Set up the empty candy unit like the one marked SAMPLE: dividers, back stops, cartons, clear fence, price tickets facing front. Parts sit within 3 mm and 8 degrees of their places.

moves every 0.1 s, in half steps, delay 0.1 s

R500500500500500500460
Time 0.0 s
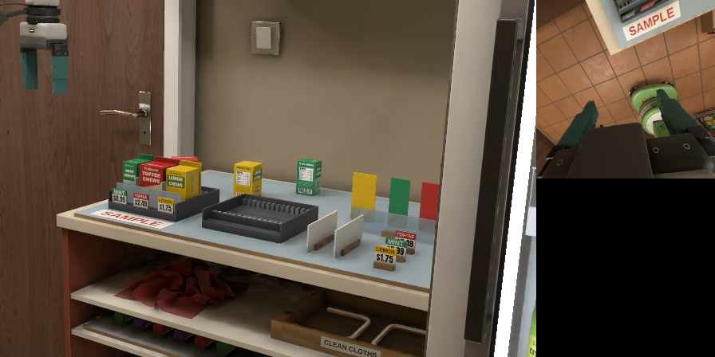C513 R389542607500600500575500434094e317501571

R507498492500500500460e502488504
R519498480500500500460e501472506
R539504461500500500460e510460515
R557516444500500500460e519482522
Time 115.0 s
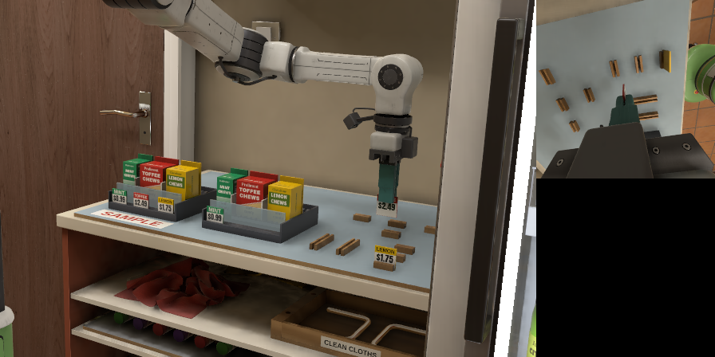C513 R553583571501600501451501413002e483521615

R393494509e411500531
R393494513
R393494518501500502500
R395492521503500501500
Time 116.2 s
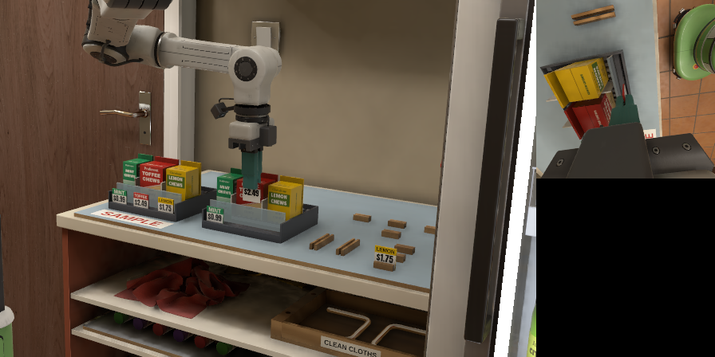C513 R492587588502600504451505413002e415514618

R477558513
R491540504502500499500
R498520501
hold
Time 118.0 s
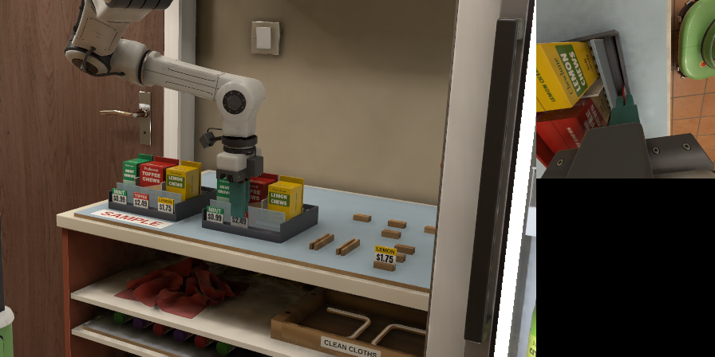C513 R489600591502600505451506413002e412520615

hold
R499500498500500500510
R499500498500500500506
hold
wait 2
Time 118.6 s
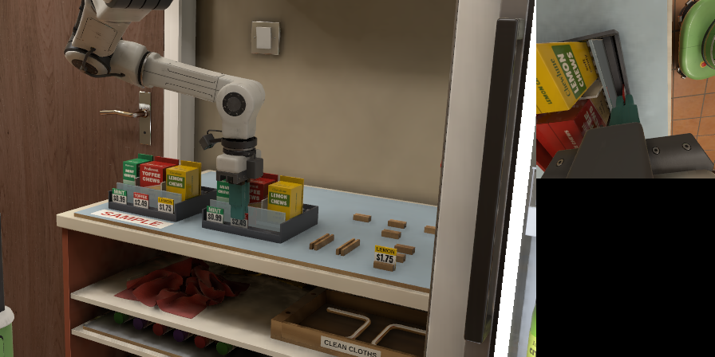C513 R489600591503600505451506413004e412520615

R500500500
hold
hold
R500480500
R502458499
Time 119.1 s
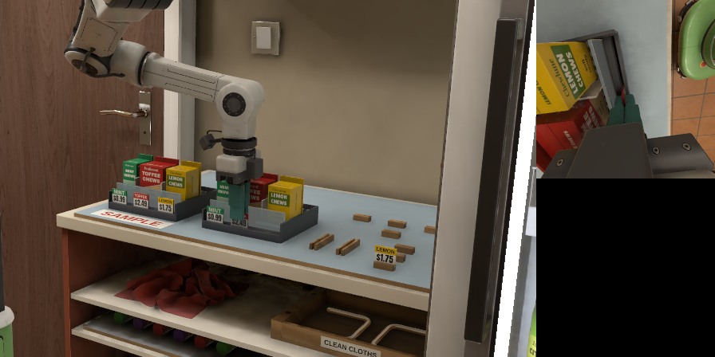C513 R489599591503600505451506413005e412519615

R505434497
R515424490500500500510
R540442472e555486527
R567470455498500501500
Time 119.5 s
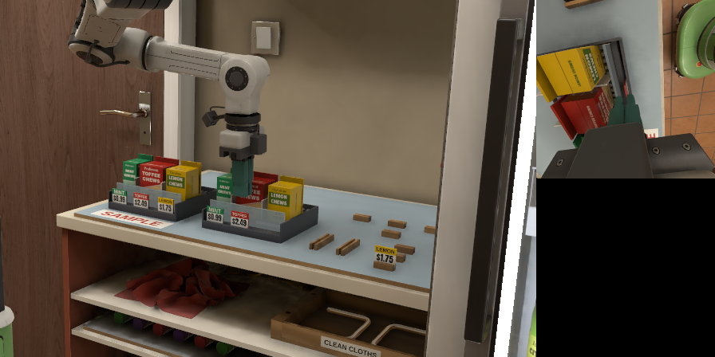C513 R493586588503600505451506413006e417514619

R584494444
R589504440498500501500
R591508439498502501500
R591508441498500501500
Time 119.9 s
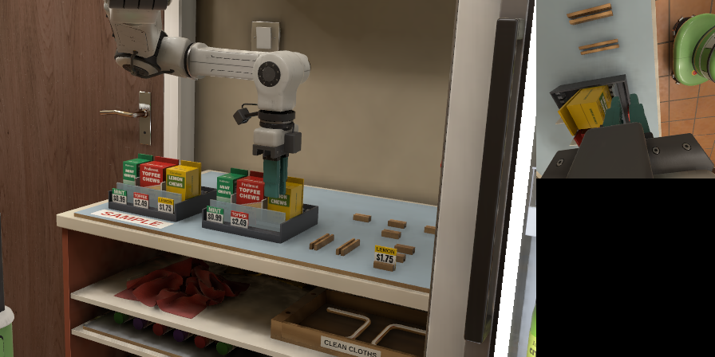C513 R511586576502600504451504413015e442522621

R591510439498500501500
R591510439498500501500
R591508439e612520471
R589508440497500499500e608512466
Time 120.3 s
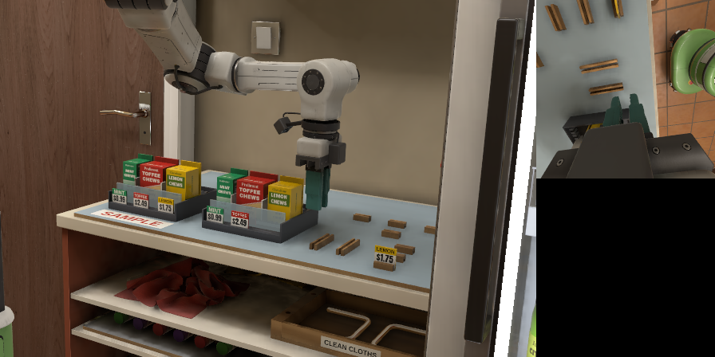C513 R530588564500600502451502413015e467529616

R591508439
R590510442497500499500
R582510445
R571512453498500501500
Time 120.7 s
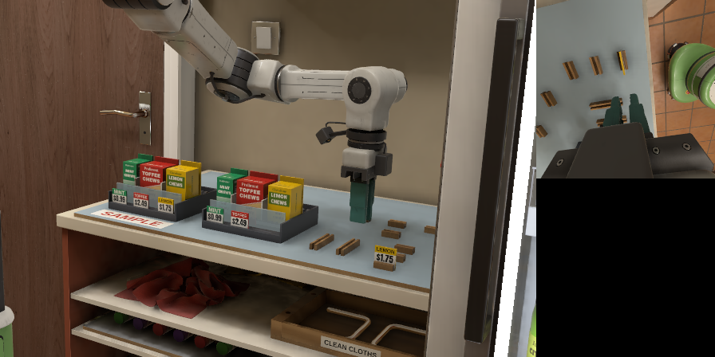C513 R549590551500600501451501413015e488531607

R547516469
R524520486
R507514497
hold
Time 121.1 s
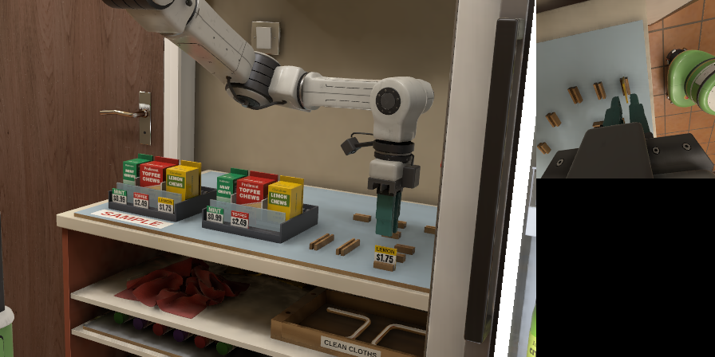C513 R555593547499600500451500413015e494533602

hold
hold
R500512500
R500524500e497504499
R500534500
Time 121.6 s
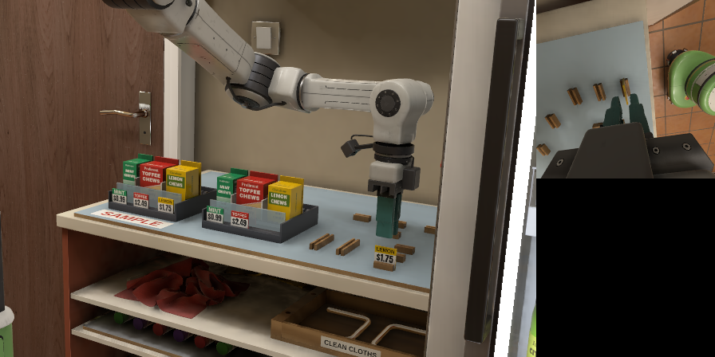C513 R555595547500600500451500413015e494533602

R501534502
R500528500
R500516500
R500506500
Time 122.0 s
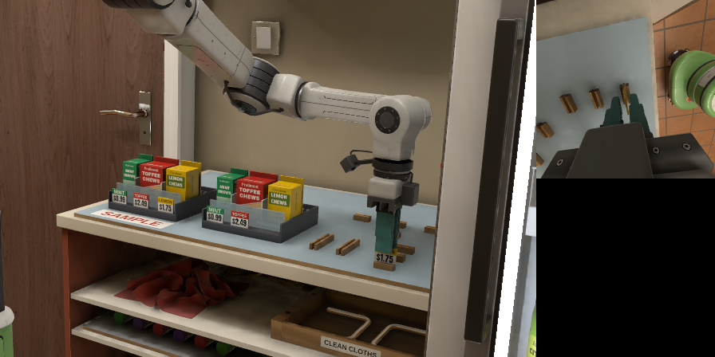C513 R555601547500600500451500413015e493535601

hold
hold
R499500498500500500484
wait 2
R500498500
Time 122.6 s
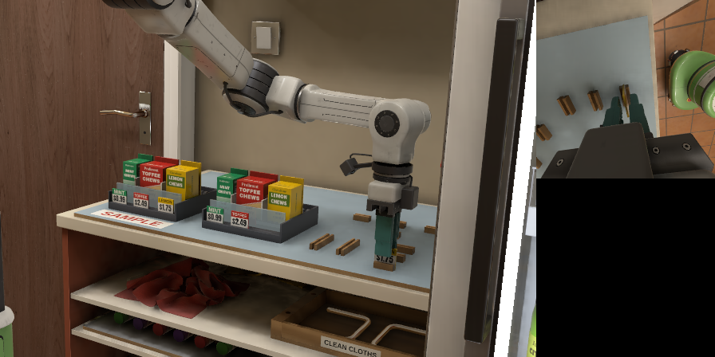C513 R555602547500600500451500413015e493536601

hold
hold
hold
hold
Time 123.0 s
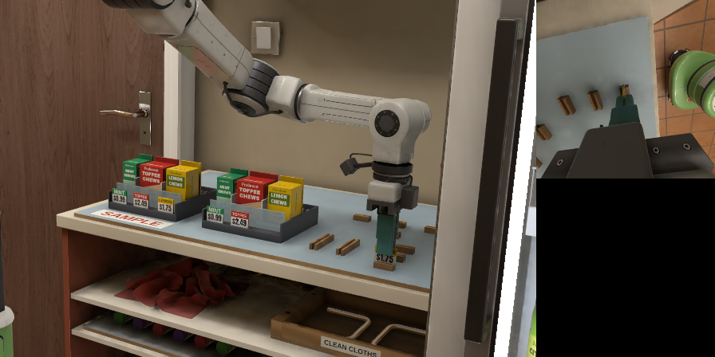C513 R555602547500600500451500413002e493536601

R500482500
R498460501
R496434506
R489420514e499462525
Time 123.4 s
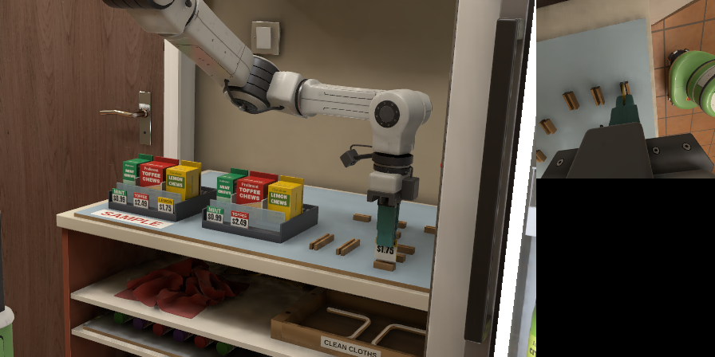C513 R555594547500600500451500413002e493533603

R473428535502500499500
R454448557
R440468569502500499500
R432478570
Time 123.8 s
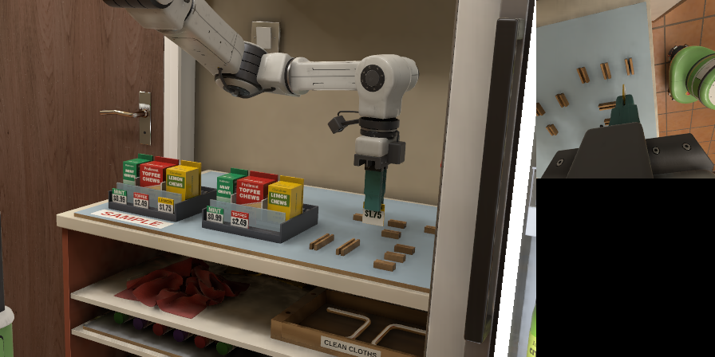C513 R547582558501600501451502413002e483527611

R427482566503500501500e412482544
R425482560e412478538
R421482553502500499500e406480531
R418482550502500499500
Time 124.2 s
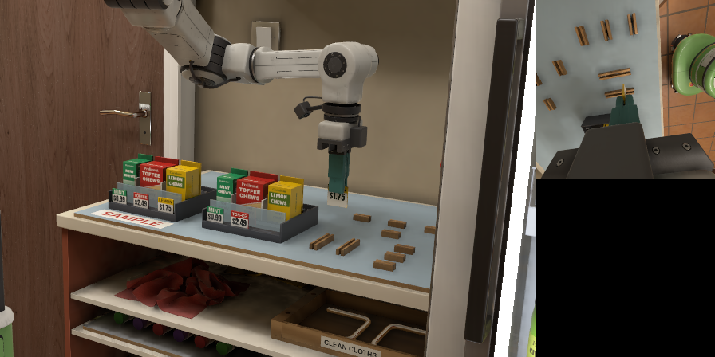C513 R531579571502600502451503413002e464523619

R413484546503500501500
R413484541503500501500
R412490533
R414502528502500499500
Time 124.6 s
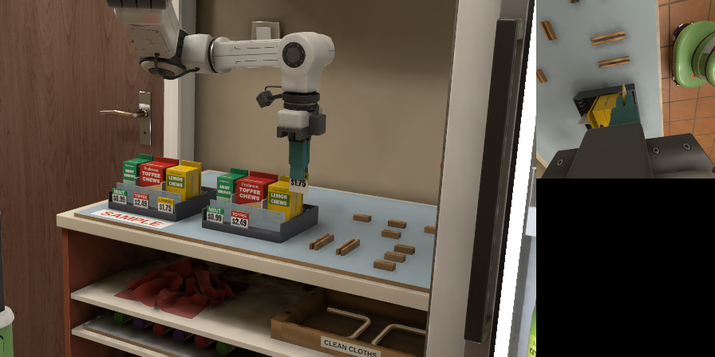C513 R513576579502600504451505413002e442520622

R436534519
R465564510e451516486
R486580502
R496578500
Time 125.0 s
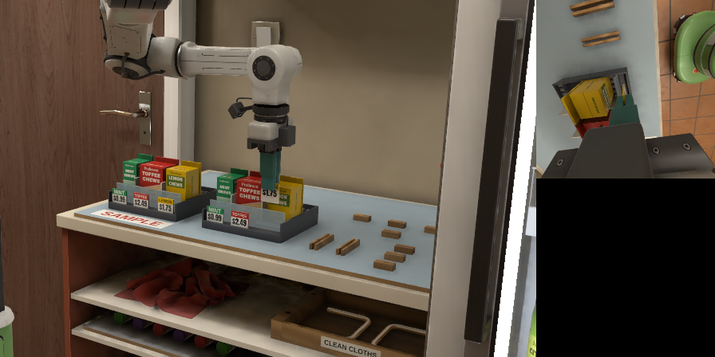C513 R503587582502600504451505413002e429523619

R500558500
R500536500
R500516500
hold
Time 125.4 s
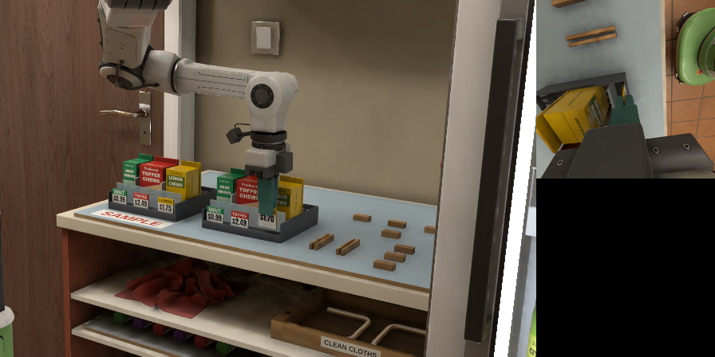C513 R503596582502600505451505413002e428527617

hold
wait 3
R501500502
R503500505
hold
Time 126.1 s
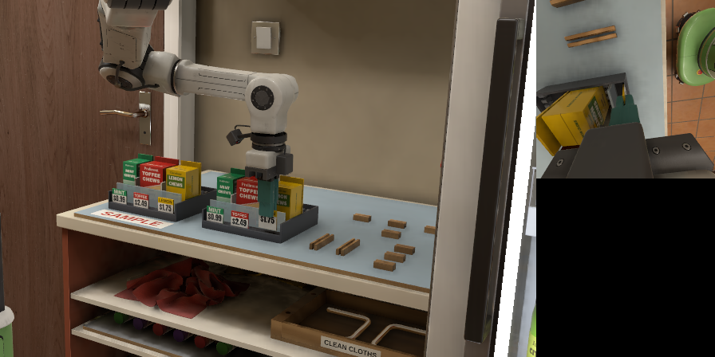C513 R503596583502600505451505413002e429527617

R501502502
R500506500
R499510498
R499512498
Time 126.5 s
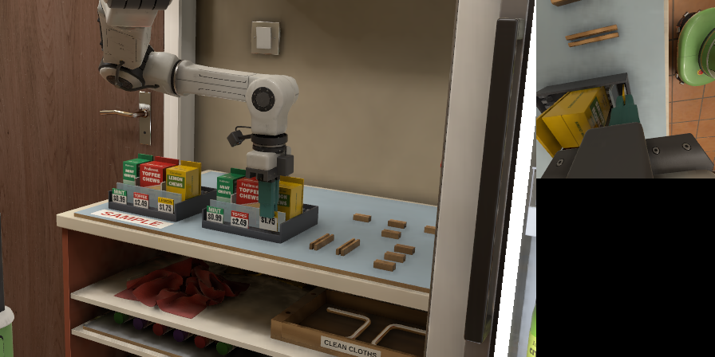C513 R503597583502600505451505413002e429527617

R500512500
R500512500
R500512500
R500508500
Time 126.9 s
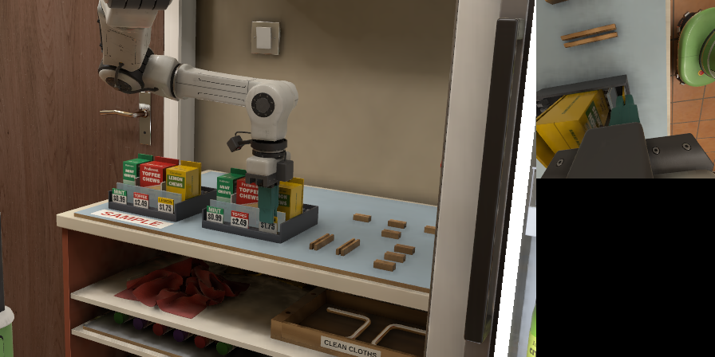C513 R503600583503600505451505413002e428528616

hold
hold
R500500500500500500510
R500500500500500500506
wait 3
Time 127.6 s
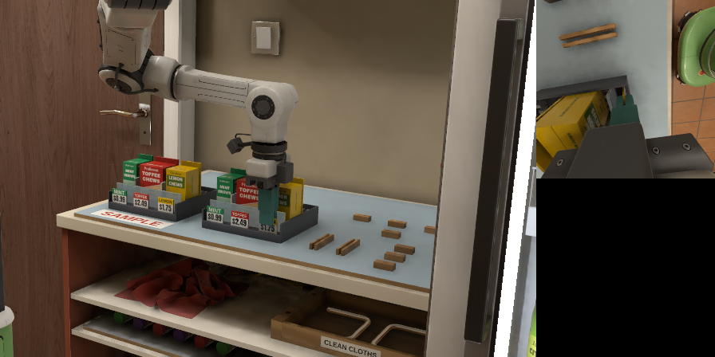C513 R503600583502600505451505413009e429528616

hold
hold
hold
hold
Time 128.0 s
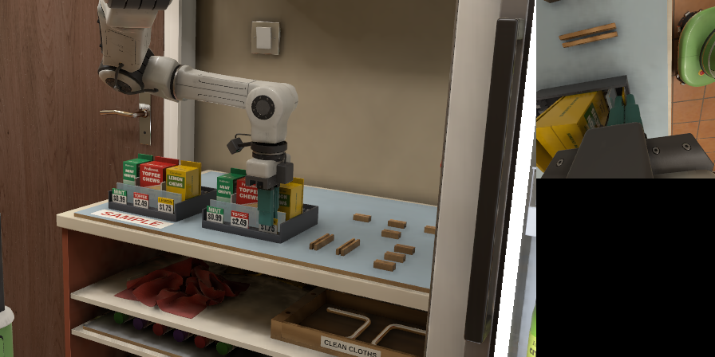C513 R503601583502600505451505413005e429528616

hold
hold
hold
R500482500
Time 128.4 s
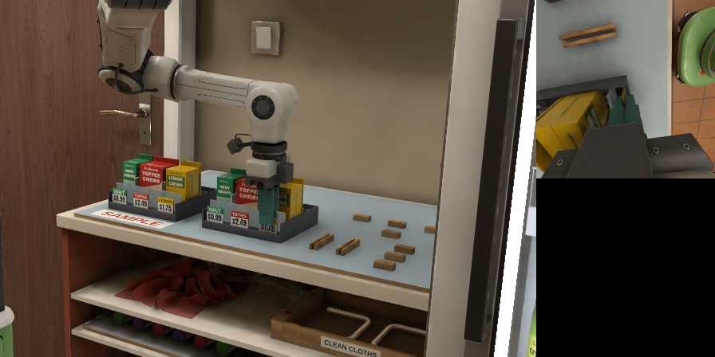C513 R503600583502600505451505413005e429528616

R500460500
R498432501
R495412503500500500530
R482404509
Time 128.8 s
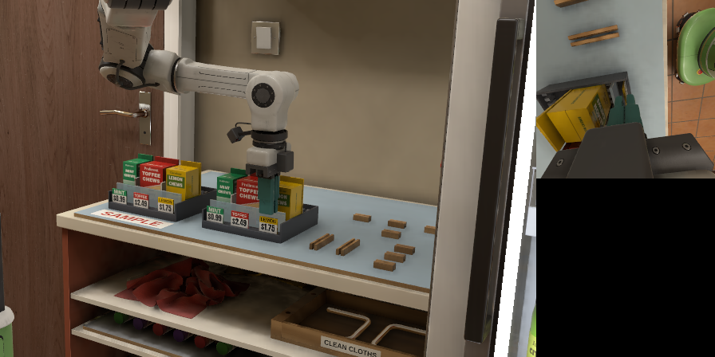C513 R503590583503600505451505413005e428523619

R468408517
R448422529
R432440539
R426458540
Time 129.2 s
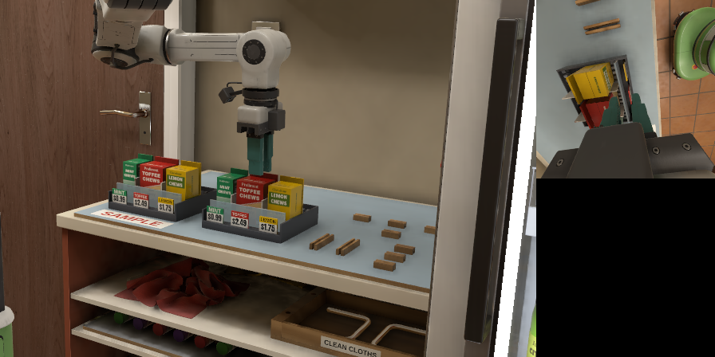C513 R495573588503600505451505413030e416512619

R431472537e408454469
R450488526
R470498516
R488502508
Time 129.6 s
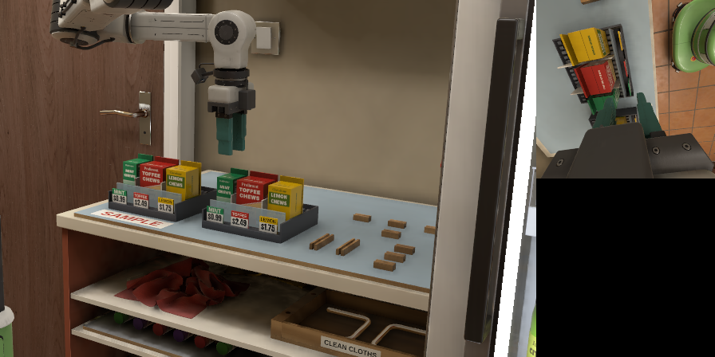C513 R483568594503600505451505413035e401505613

hold
R500500500
hold
hold
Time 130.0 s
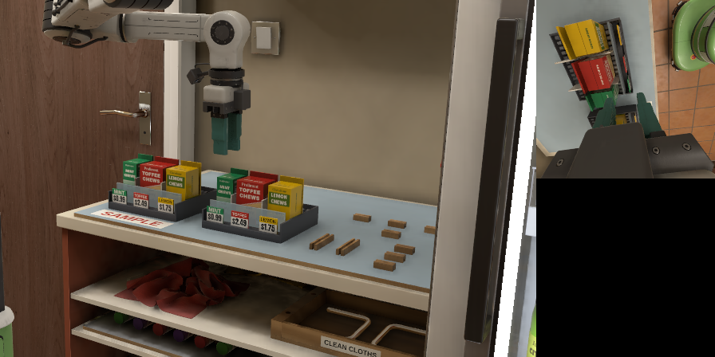C513 R482568595503600505451505413035e400505613

hold
hold
hold
hold
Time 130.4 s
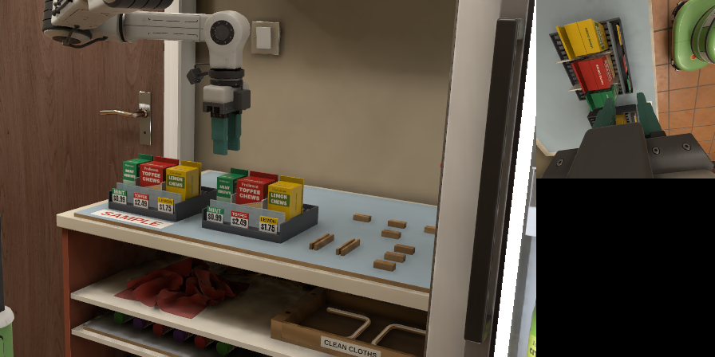C513 R482568595502600505451505413035e401505613

hold
hold
hold
hold
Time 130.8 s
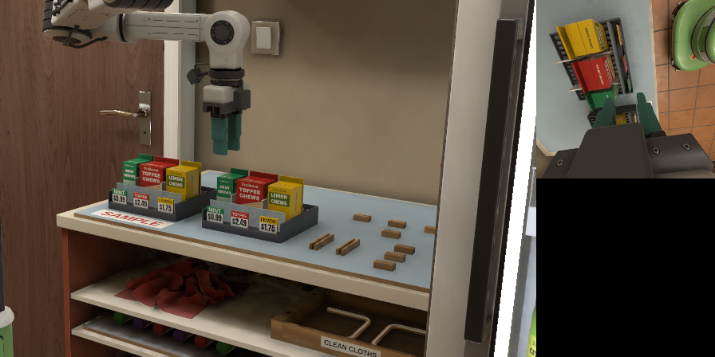C513 R482568595502600505451505413035e401505613

done
